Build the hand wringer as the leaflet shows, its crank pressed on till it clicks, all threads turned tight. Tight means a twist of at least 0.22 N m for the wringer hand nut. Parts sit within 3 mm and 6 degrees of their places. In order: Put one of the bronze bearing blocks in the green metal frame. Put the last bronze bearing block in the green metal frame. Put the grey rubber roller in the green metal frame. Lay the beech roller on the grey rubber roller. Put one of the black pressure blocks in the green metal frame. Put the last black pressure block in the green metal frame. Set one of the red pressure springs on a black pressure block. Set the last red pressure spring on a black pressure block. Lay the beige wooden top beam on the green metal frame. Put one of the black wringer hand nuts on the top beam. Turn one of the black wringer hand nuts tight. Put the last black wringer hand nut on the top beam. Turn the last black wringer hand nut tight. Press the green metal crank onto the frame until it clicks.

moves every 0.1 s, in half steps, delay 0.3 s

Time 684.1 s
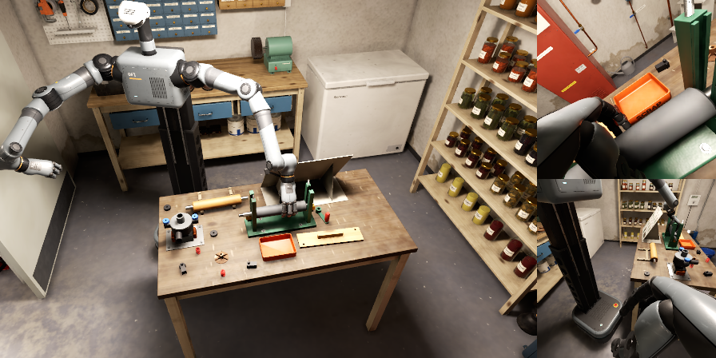C542 R264756543485583554599514507019t517522623i526571625m506544575r487540566e256697598 L517796529491599513478485596065t517494623i527412625m506412625r484412621e479686600

L502434495
L501438497
L502462499
hold
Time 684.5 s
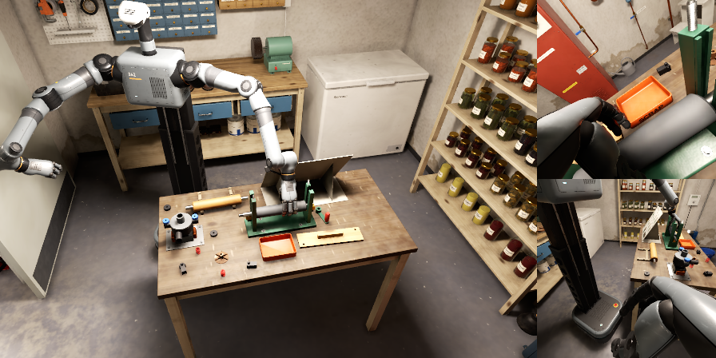C542 R264756543484583554599514507019t517522623i526571625m506544575r487540566e256697598 L517791528491599513478486596065t517494623i527412625m506413625r484412621e480682601

hold
hold
hold
hold
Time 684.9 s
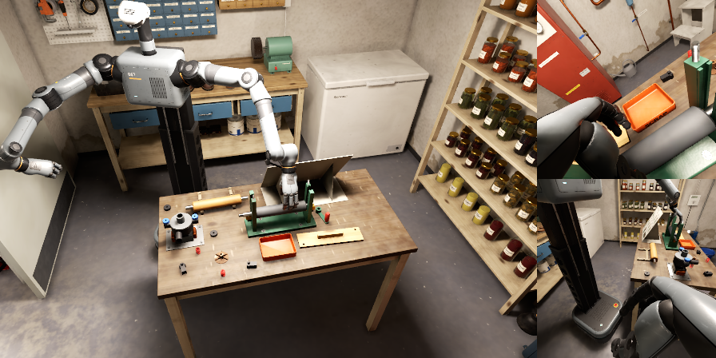C542 R263756544485583554599514507019t517522623i526571625m506544575r487540566e256697598 L517782528491599513478486596064t517494623i527413625m506413625r484412621e481677604

L500500500
hold
hold
hold
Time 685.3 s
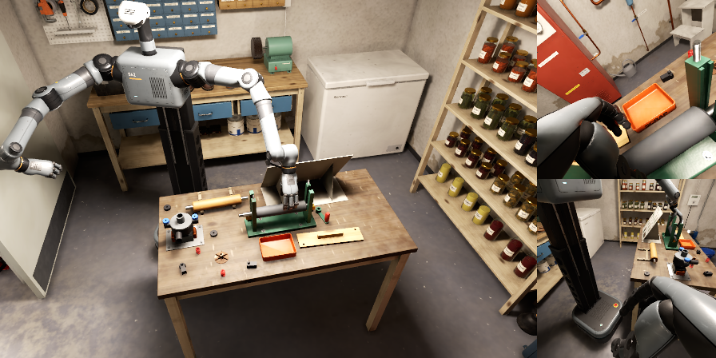C542 R264756543485583554599514507019t517522623i526571625m506544575r487540566e256697598 L517783528490599513478485596064t517494623i527413625m506413625r484412621e481677604

L469464509t500504500i500497500m500496500r500496500
L437430520501500497500
L416416527i500497500r500497500
L409422532
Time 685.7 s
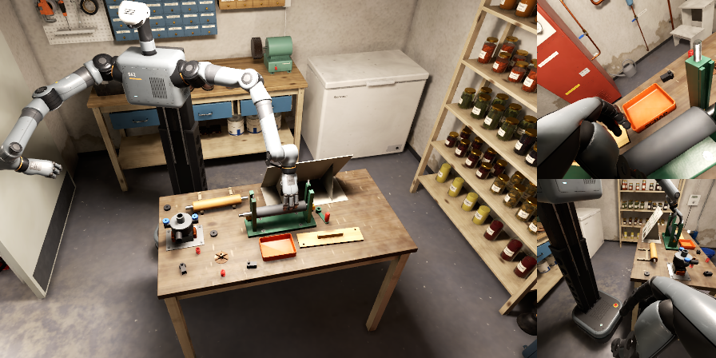C542 R264756543485583554599514507019t517522623i526571625m506544575r487540566e256697598 L517783527490599513478485596064t517494623i527413625m506413625r484412621e481677604

L407432530499498498500
L406444529
L400462529
L392478531502500499500
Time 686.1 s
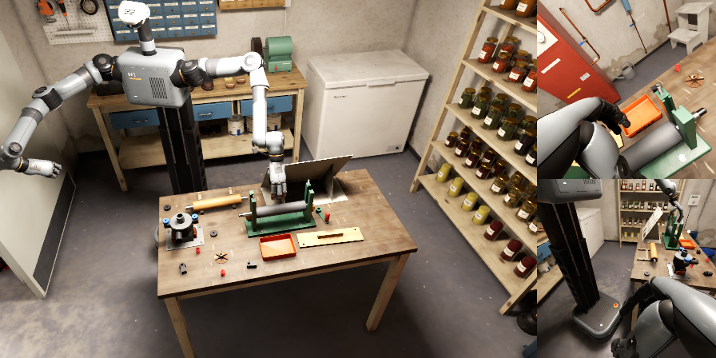C542 R263756544485583554599513507019t517522623i526571625m506544575r487540566e256697598 L502767532492599513478485596071t517497624i528410625m506409625r483409621e483664621

L391500534501500497500
L393520533501498497500
L401546532
L410564527500500500500
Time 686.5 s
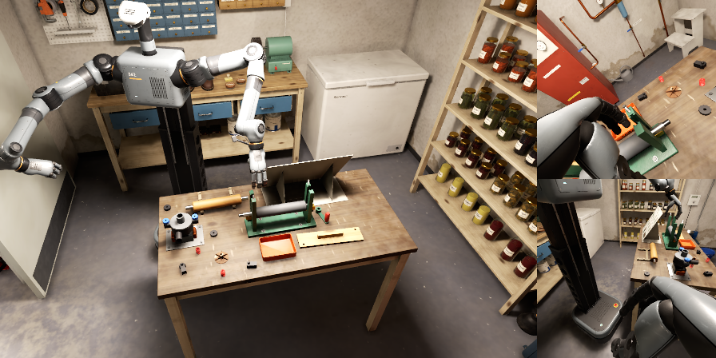C542 R264756543484583554599514508019t517522623i526571625m506544575r487540566e256697598 L480758539493599513477486596071t517497624i528409625m506409625r483409621e483661634

L421582523502500499500
L431590520
L438596517500500500500
L441598519499500498500
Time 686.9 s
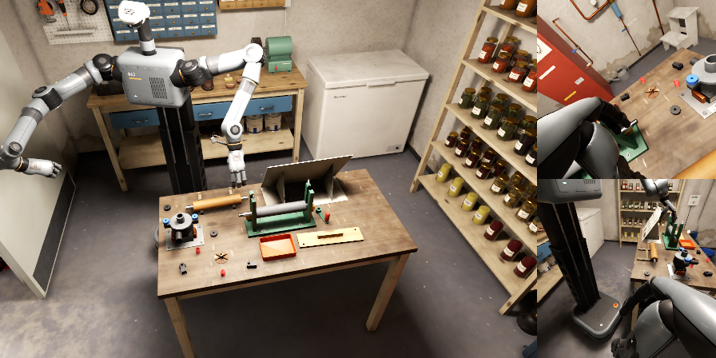C542 R263756544485583554599514507019t517522623i526571625m506544575r487540566e256697598 L458767546495599513476486596071t517497624i528409625m506409625r483409621e484662630

L441598519
L446592517
L468558511
L489520504
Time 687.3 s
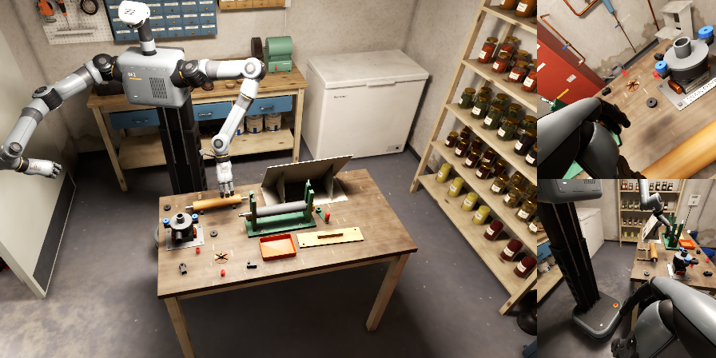C542 R264756543485583554599514507019t517522623i526571625m506544575r487540566e256697598 L444787549496599514475485596071t517497624i528409625m506409625r483409621e483671613

hold
hold
hold
hold
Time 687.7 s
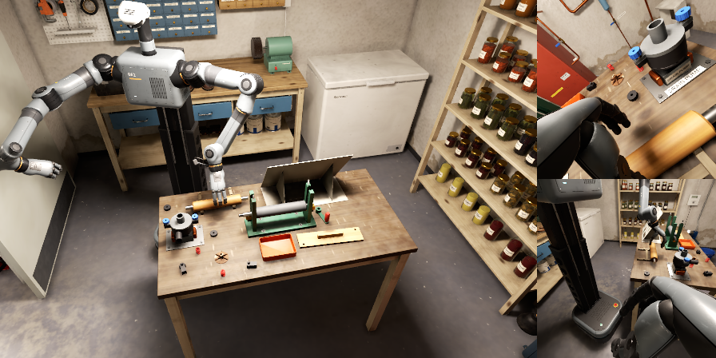C542 R263756543485583554599514507019t517522623i526571625m506544575r487540566e256697598 L437800552496599514475485596071t517497624i528409625m506409625r483409621e480680603

hold
L502500499
hold
hold
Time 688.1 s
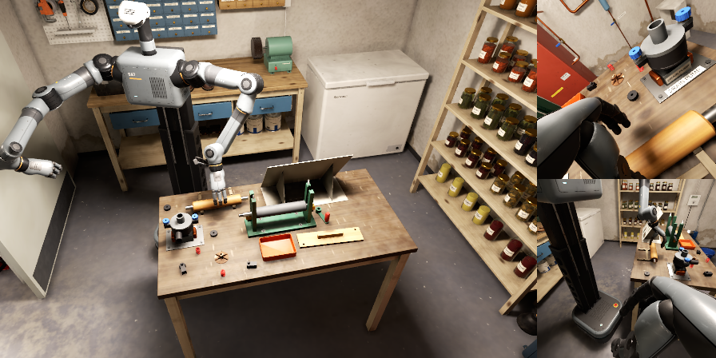C542 R264756544485583554599514507019t517522623i526571625m506544575r487540566e256697598 L437800552496599514475485596071t517497624i528409625m506409625r483409621e480680603

hold
L498522507
L495542515
L493548515
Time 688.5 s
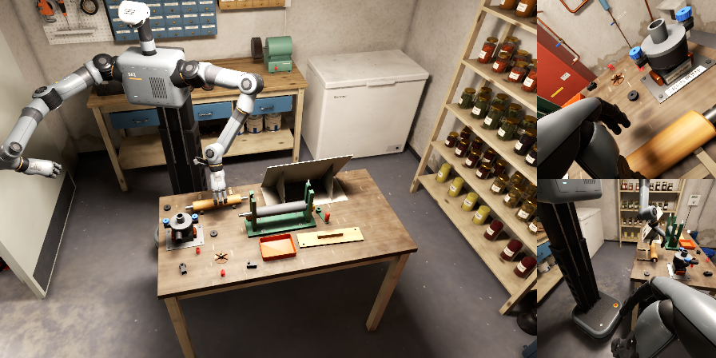C542 R264756544485583554599514507019t517522623i526571625m506544575r487540566e256697598 L437800552496599514475485596071t517497624i528409625m506409625r483409621e480680603

L495540510
L498534507
L499528504
L499518503
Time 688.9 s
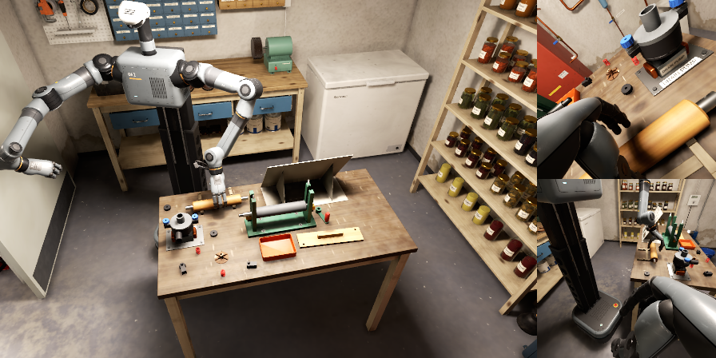C542 R264756543485583554599514507019t517522623i526571625m506544575r487540566e256697598 L436808554496599514475485596071t517497624i528409625m506409625r483409621e479685600

hold
hold
hold
Lt500494500i500505500m500505500r500505500
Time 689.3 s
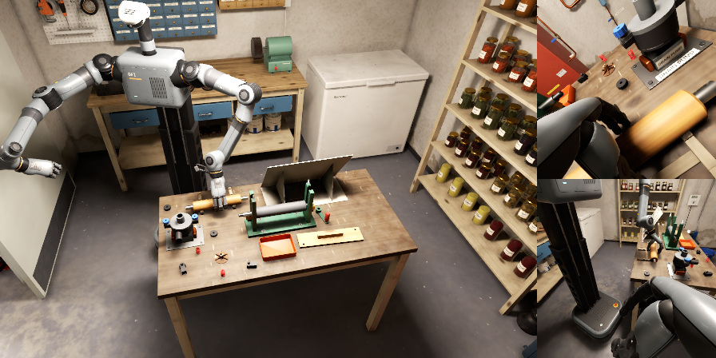C542 R264756543485583554599514507019t517522623i526571625m506544575r487540566e256697598 L436813555496599514475485596071t517497624i528409625m506409625r483409621e478690599

hold
Lm500505500r500505500
Lt500495500i500505500m500505500r500505500
Lt500495500i500505500m500505500r500505500
Li500505500m500505500r500505500
Lt500496500i500505500m500505500r500505500
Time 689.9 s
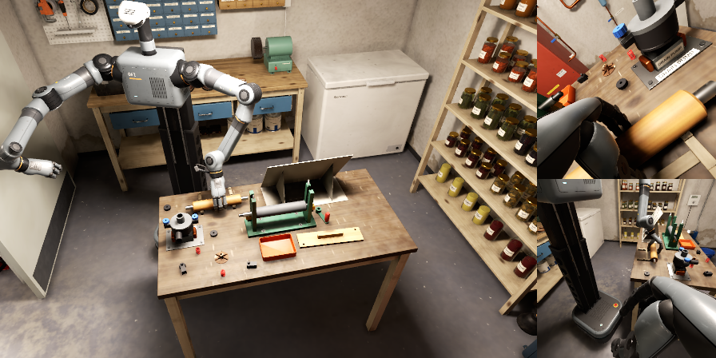C542 R263756543485583554599514507019t517522623i526571625m506544575r487540566e256697598 L436813555496599514475485596062t517492624i527414625m506414625r484414621e478690599

Lt500496500i500505500m500505500r500505500
Lt500496500i500505500m500505500r500505500
Lt500496500i500505500m500500499r500505500
Lt500492499m500502499r500505500
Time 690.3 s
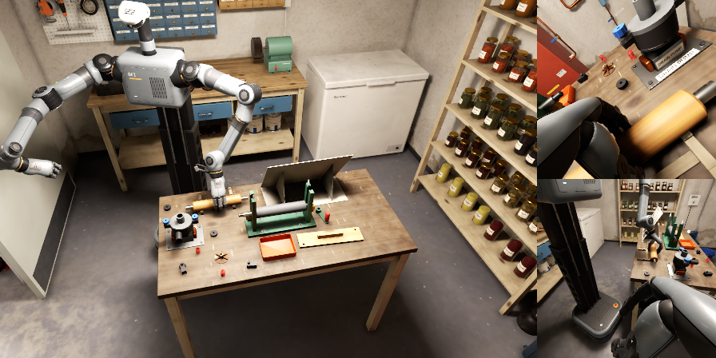C542 R264756543485583554599514507019t517522623i526571625m506544575r487540566e256697598 L436813555496599514475485596051t517487624i527420625m506420625r484419621e478690599

Lt502473494i499514497m500507498r500503500
Lt504456486i498523494m500513497r500506499
L501500502500498500500t505453482i498526492m500514496r501507499
Lt505452482i498528492m500516496
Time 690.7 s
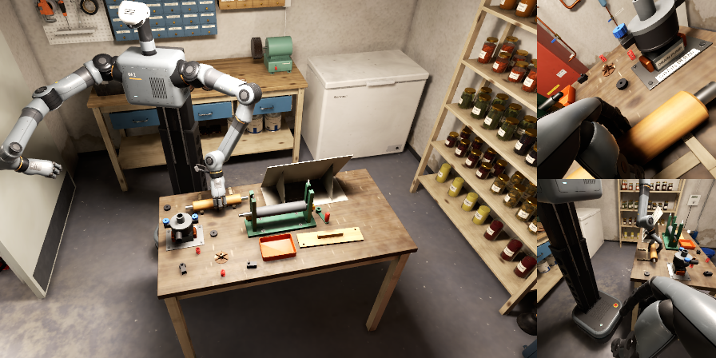C542 R264756543485583554599514507019t517522623i526571625m506544575r487540566e256697598 L436813555496599514475485596047t517486624i526423625m506422624r485424621e478690599

Lt506453481
L500494500r501508498
L500486500m500516496
L500470500e504476505
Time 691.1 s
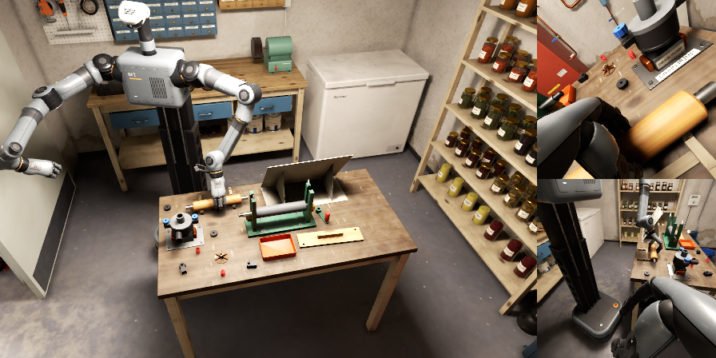C542 R263756543485583554599514507019t517522623i526571625m506544575r487540566e256697598 L436813555496599514475486596043t516483623i526424625m506423624r485423621e478690599

L499452498e508462510
L500434500
L498430501
L498444501
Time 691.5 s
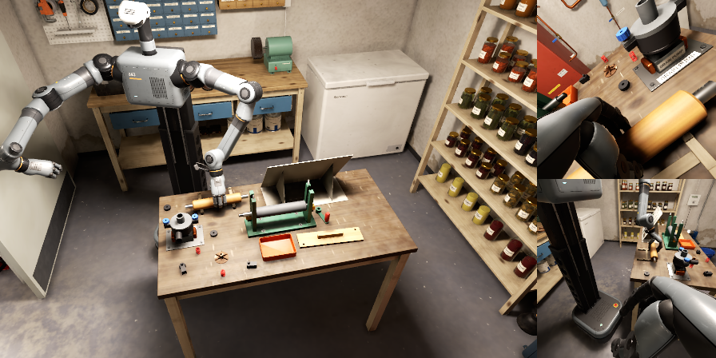C542 R264756543484583554599514507019t517522623i526571625m506544575r487540566e256696598 L436809555496599514475485596042t517483623i526424625m506423625r485424621e479688599

L498472501
hold
L499496498
hold
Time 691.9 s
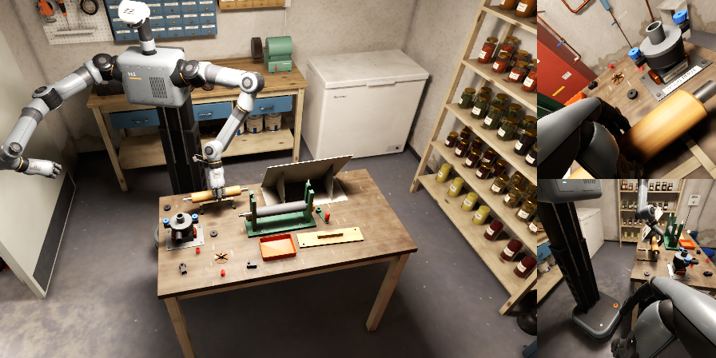C542 R264756544485583554599514507019t517522623i526571625m506544575r487540566e256696598 L436798555496599514474486596042t517483623i526424625m506423625r485424621e481679605

R516480497 L498470501
R544444487 L499430503
R565416479e505462485 L501422502
R572408477e513450476 L501456502
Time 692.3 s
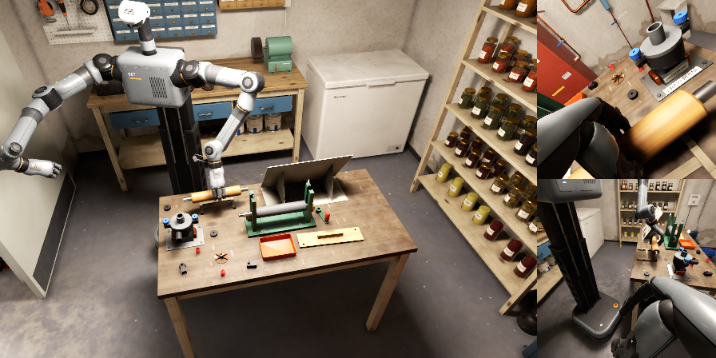C542 R264756543485583554599514507019t517522623i526571625m506544575r487540566e256696598 L436797555496599514475485596042t517483623i526424625m506423625r485424621e481679605

R574408474e518456479 L501488502
R575412472e524464477
R547438482e516462484 L499496498
R498480501e498478501
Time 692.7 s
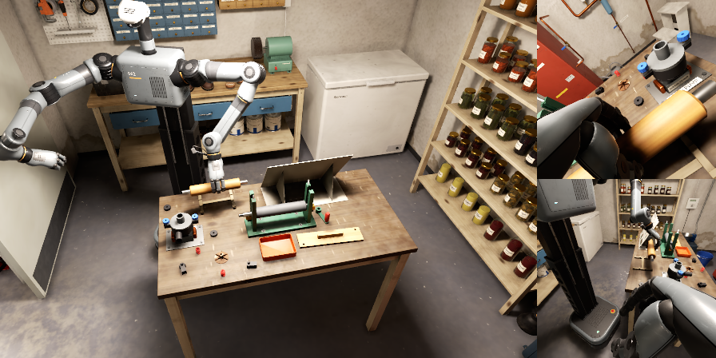C542 R278738539484583554599514508019t517522623i526571625m506544575r487540566e257689595 L436786555496599514475486596042t517483623i526424625m506423625r485424621e483672611

R454522520e482500515
R424554531e473516524
R408570534e471524531
R406572535e475526526
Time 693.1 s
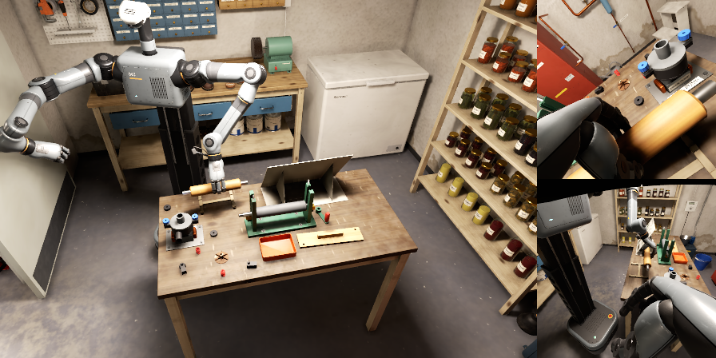C542 R284729536484583554599514508019t517522623i526571625m506544575r487540566e260682592 L437787555496599514475485596042t517483623i526424625m506423625r485424621e483672612

R431554526
R470526512
hold
R501498502
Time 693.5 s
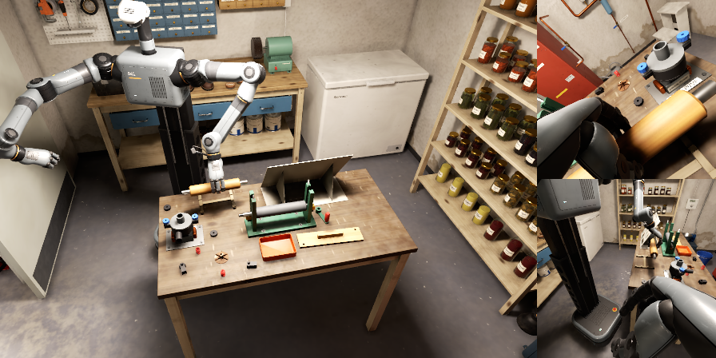C542 R265743543485583554599513507019t517522623i526571625m506544575r487540566e254687598 L436786555496599514475486596042t517483623i526424625m506423625r485424621e483672611

hold
R499500503 B500500501
B500500505
B500500512
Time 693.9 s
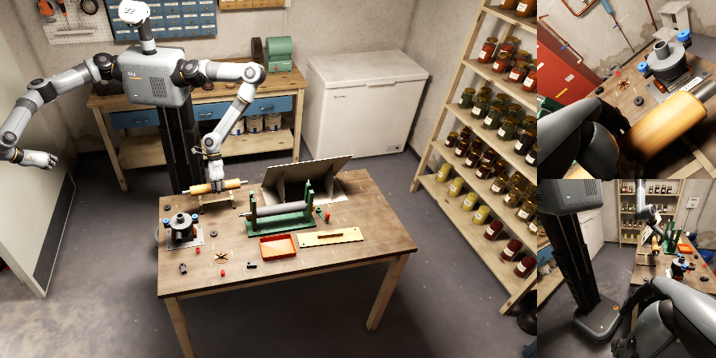C542 R264744543485583554599514507019t517522623i526571625m506544575r487540566e253688598 L436786555496599514475485596042t517483623i526424625m506423625r485424621e483672611

B500500519
B500500526
R504498501 L503496503 B500500532
Li498529491m500517494r500507499 B500500537
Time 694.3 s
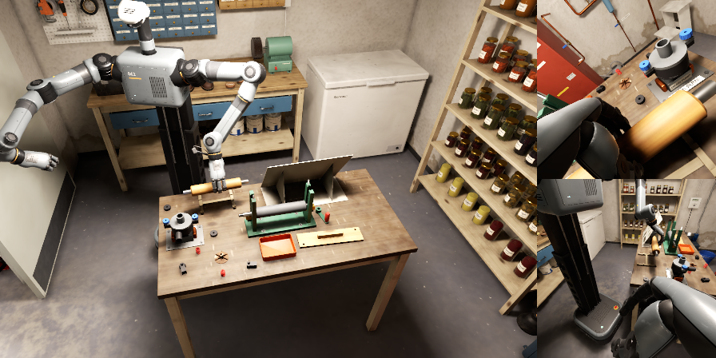C542 R266745541484583553599513509019t517522623i526571625m506544575r487540566e254688597 L438786556496599514473485595042t517483623i526424625m506423625r485424621e483672613

L501496502 B500500542
B500500547
B500500553
B500500557
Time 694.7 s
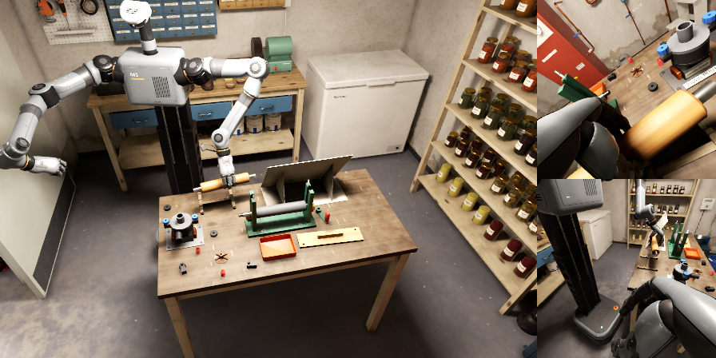C542 R279745532478583552597514519019t517522623i526571625m506544575r487540566e261688587 L449786564495599514463485592042t517483623i526424625m506423625r485424621e487672624

R503498501 B500500562
B500500566
B500500571
R498500501 B500500574
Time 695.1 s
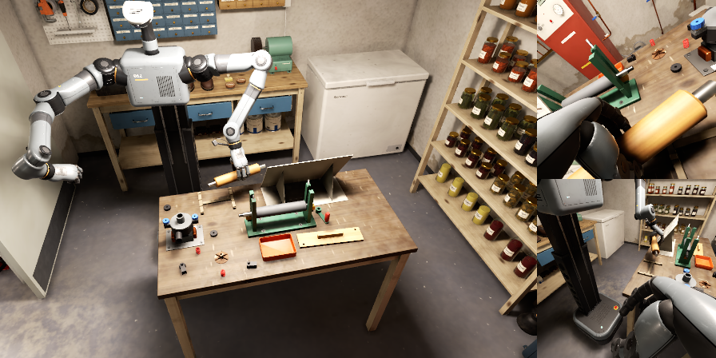C542 R301745520470583548593514534019t517522623i526571625m506544575r487540566e273688573 L463787579492599513449485585042t517483623i526424625m506423624r485424621e492672643

L499494503 B500500578
B500500580
B500500583
L499496503 B500500584
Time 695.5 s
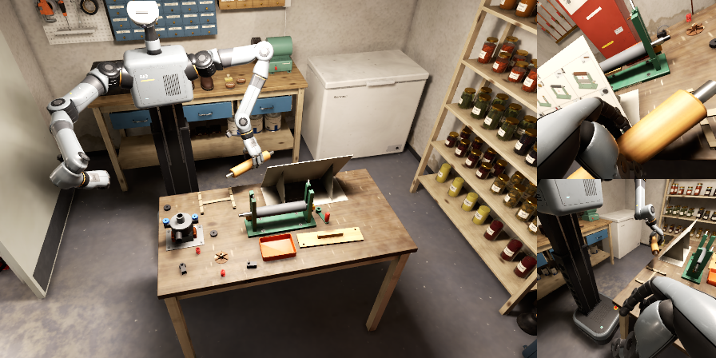C542 R332745510461583540584514553019t517522623i526571625m506544575r487540566e294688556 L479787602490599511432485572042t517483623i526424625m506423624r485424621e493672670

R499498503 B500500586
B500500587
L498494501 B500500588
B500500588
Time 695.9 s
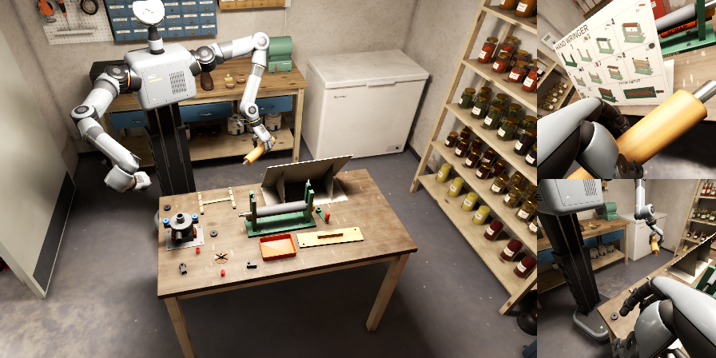C542 R371745507452583529568514572019t517522623i526571625m506544575r487540566e322688543 L490787633488599508417485554042t517483623i526424625m506423624r485424621e487672702

B500500587
B500500586
B500500585
B500500583
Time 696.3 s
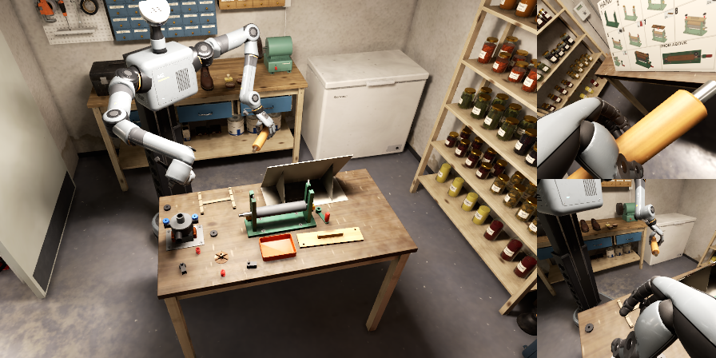C542 R410744515446583516547514587019t517522623i526571625m506544575r487540566e354688536 L493787666486599504406485530042t517483623i526424625m506423624r485424621e473672732

B500500581
B500500578
B500500575
B500500571
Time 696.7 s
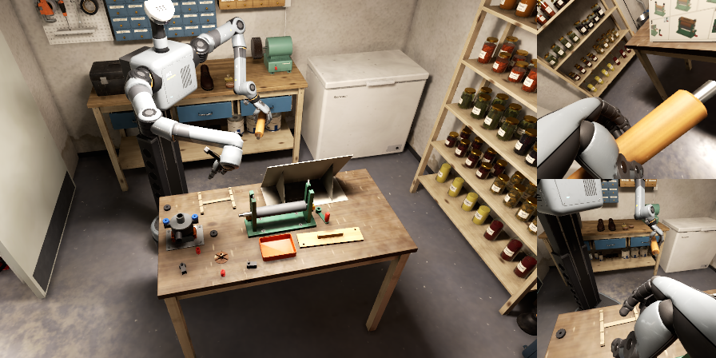C542 R446744531444583502524514596019t517522623i526571625m506544575r487540566e386688538 L488787699485599501401485506042t517483623i526424625m506423624r485424621e452672758

B500500567
B500500563
R497500497 L499494498 B500500558
B500500553
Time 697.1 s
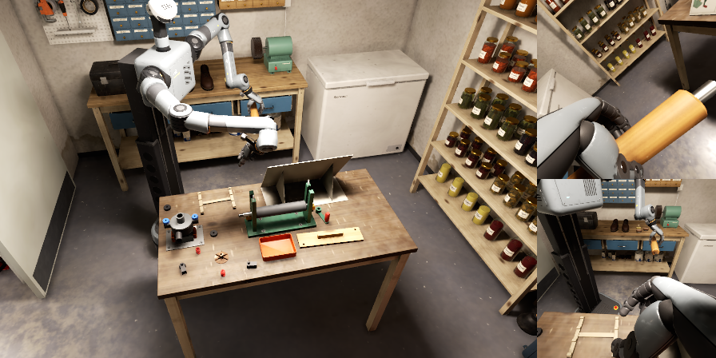C542 R472744553445583490502514599019t517522623i526571625m506544575r487540566e414688546 L477787725486599497402485484042t517483623i526424625m506423624r485424621e429672775

B500500548
B500500543
B500500538
R497500497 B500500532
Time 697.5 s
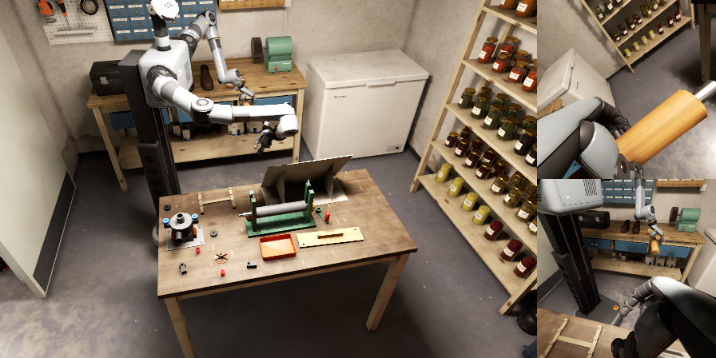C542 R490744573447583481486514598019t517522623i526571625m506544575r487540566e433688557 L465787744486599495406485468042t517483623i526424625m506423624r485424621e408672785

B500500525
L501494496 B500500519
B500500513
R498500494 B500500507
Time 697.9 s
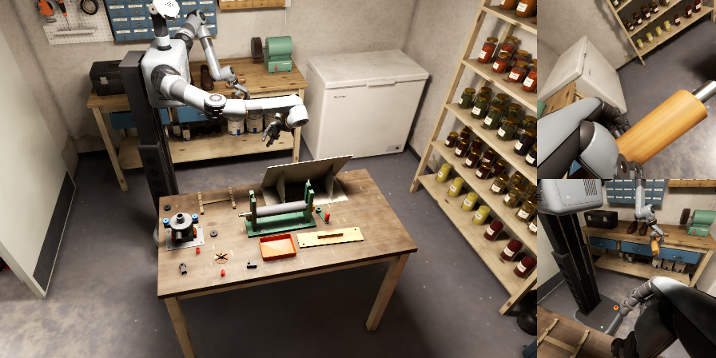C542 R498745587450583475475514596019t517522623i526571625m506544575r487540566e445688566 L456787754487599494410485458042t517483623i526424625m506423624r485424621e393672790

B502500499
B509500488
B519500475
L508496497 B529499461
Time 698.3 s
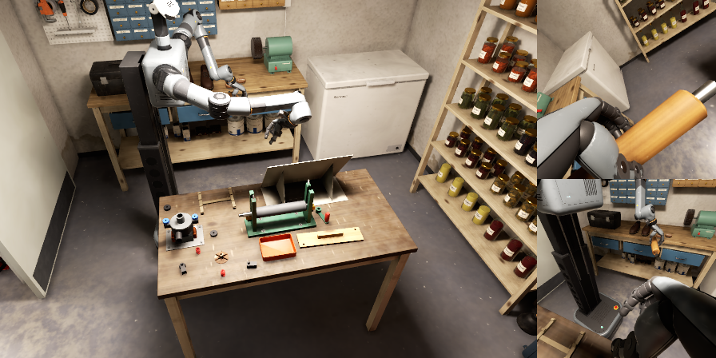C542 R501745591451583473472514595019t517522623i526571625m506544575r487540566e449688569 L453787757487599493412485455042t517483623i526424625m506423624r485424621e388672791

R509506495 B538498450
B546498441
R504504492 L504496492 B552497435
B557496429
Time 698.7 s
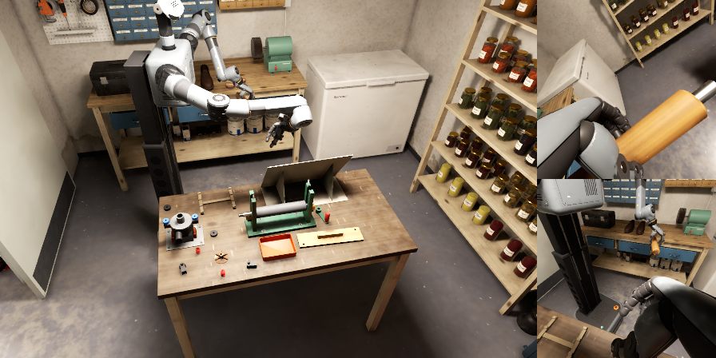C542 R503744581449583477480514597019t517522623i526571625m506544575r487540566e450688564 L469786750487599494408486462042t517483623i526424625m506424624r485424621e403672789

R496500495 L499494496500502500500 B560496424
B561495423
B561495423
B560495425
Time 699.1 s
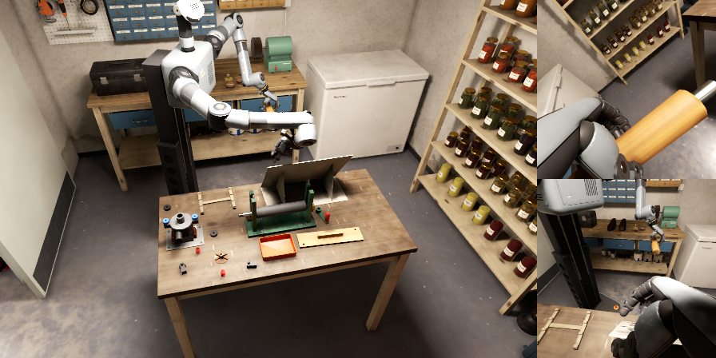C542 R507744553445583488500514599019t517522623i526571625m506544575r487540566e451688549 L508787726486599497403485482042t517483623i526424625m506424624r485424621e449672779

B557496432
B551497438
B545497446
B537498454
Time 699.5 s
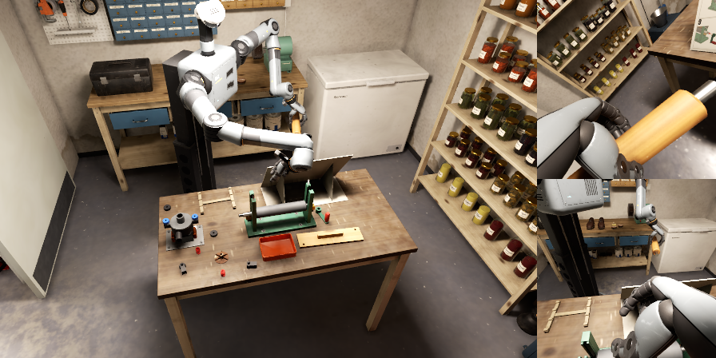C542 R504745521444583501522514597019t517522623i526571625m506544575r487540566e449688530 L545787689485599501401485505042t517483623i526424625m506423624r485424621e500672754

R495496504 B528498466
B518499479
R496494506 L494494506 B508499491
R497494510 L495494510499498498500
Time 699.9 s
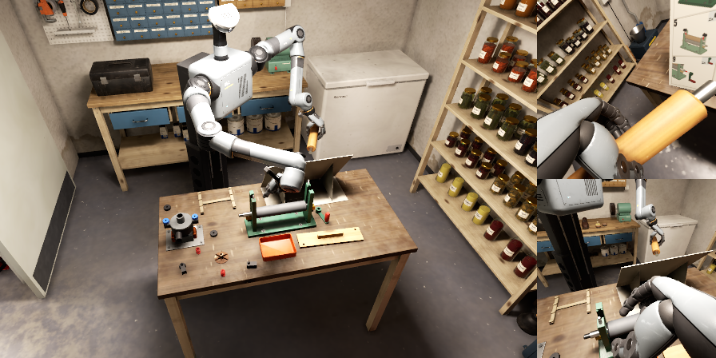C542 R498745500445583510538513592019t517522623i526571625m506544575r487540566e444688517 L566787659485599503403485521042t517483623i526424625m506423624r485424621e533672729

hold
hold
hold
hold
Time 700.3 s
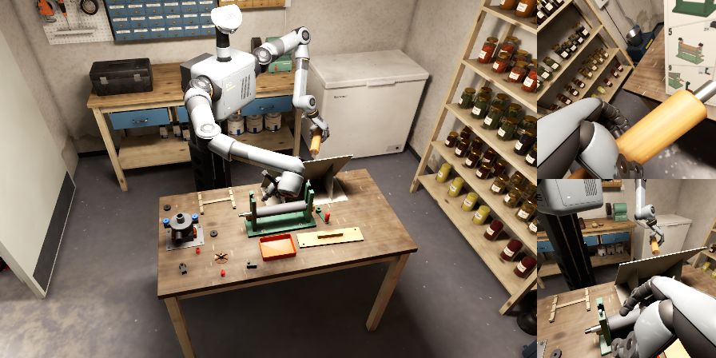C542 R498745497445583512539513591019t517522623i526571625m506544575r487540566e444688514 L568787655486599503404486522042t517483623i526424625m506424624r485424621e540672723

hold
hold
hold
hold
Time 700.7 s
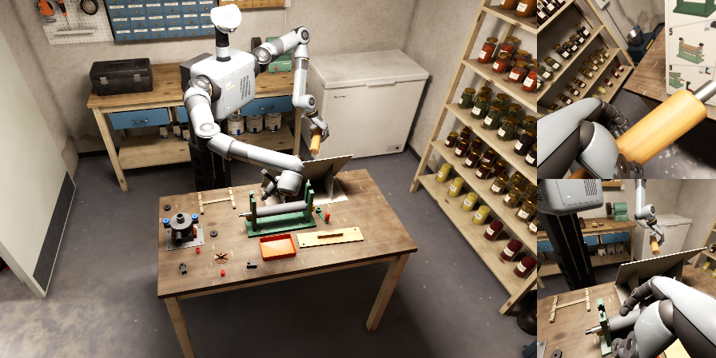C542 R497745497445583512540514591019t517522623i526571625m506544575r487540566e444688514 L568787655486599503404486522042t517483623i526424625m506424624r485424621e540672723

L503462459500506500500 B500500500
L507430417500510500500
L508414396500514500500
L507418400500514500500
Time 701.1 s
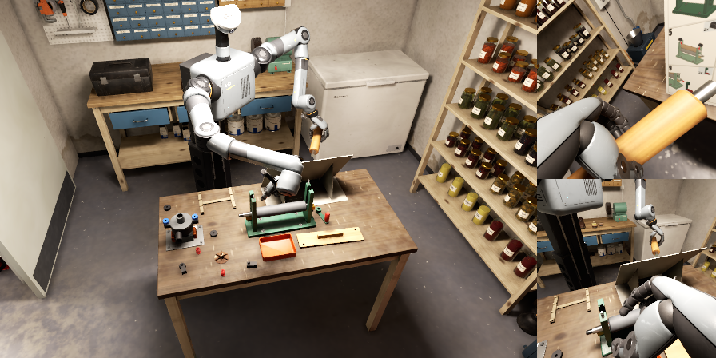C542 R497744498445583512540514591019t517522623i526571625m506544575r487540566e444688514 L568786655486599504404486523042t517483623i526424625m506424624r485424621e540672723

L506416403500514500500
L507416404500514500500
L507416404499514498500e530480447
L509418404499514498500e529478439
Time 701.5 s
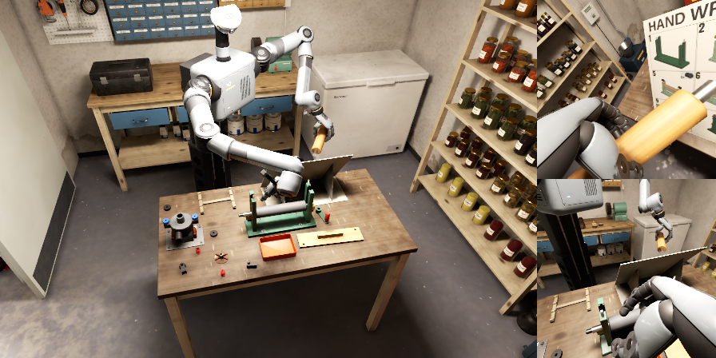C542 R497745497445583512540514591019t517522623i526571625m506544575r487540566e444688514 L570770634486599505406486532042t517483623i526424625m506424624r485424621e544670718

L508418402500514500500e528478440
L506418401500514500500e526480434
L501422400499514498500e524476428
L496428398497516499500e520476423
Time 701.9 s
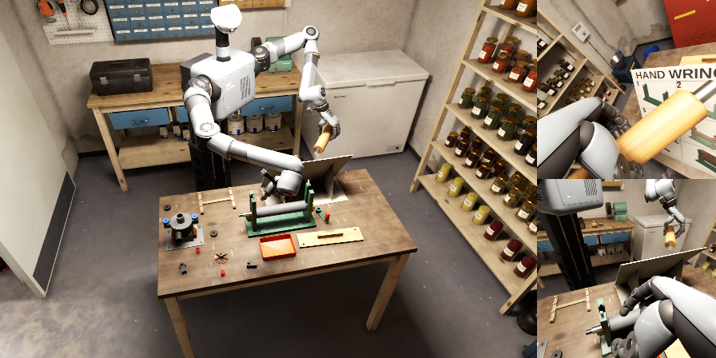C542 R497745497445583511540514591019t517522623i526571625m506544575r487540566e444688514 L572753613487599506410486542042t517483623i526424625m506424624r485424621e551666707

L490436393497520499500e517480416
L482444388500522500500e514484413
L473456387500524500500e509492406
L464466385499526498500e504498403
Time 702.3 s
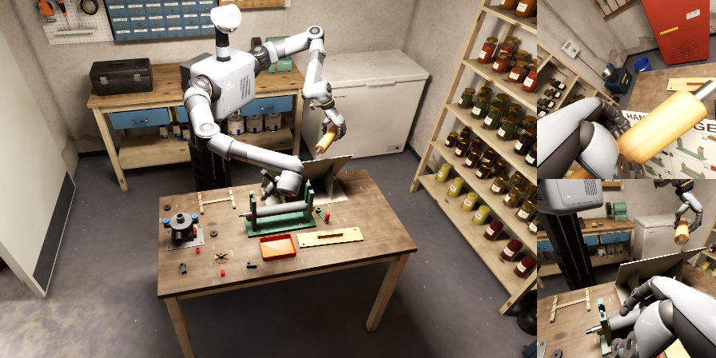C542 R497745497445583512540514591019t517522623i526571625m506544575r487540566e444688514 L573738592488599508416486552042t517483623i526424625m506424624r485424621e556662692

L456478386499526498500e497498401
L450488388497528499500e491502401
L442500393498530501500e486512405
L433506400497532499500e482516411
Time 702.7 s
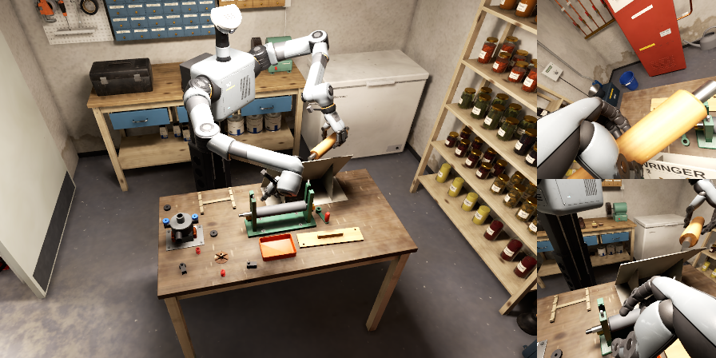C542 R497745497445583512540514591019t517522623i526571625m506544575r487540566e444688514 L567731567490599511427485566042t517483623i526424625m506424624r485424621e559660671

L422518411497532499500e479524416
L414528424499532498500e475524424
L404542444500530500500e475526435
L398548462498528501500e477528447
